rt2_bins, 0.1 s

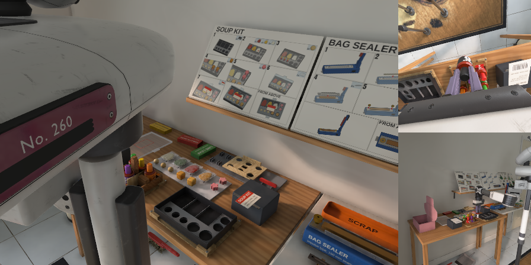R 548 177 174, 1 -1 -100, 42 91 -1, 20. Base. Camera -124 -332 660, 87 23 -44, 28 -96 3

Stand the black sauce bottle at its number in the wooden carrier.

0 133 120 127 128 128 128 255 128 128 128
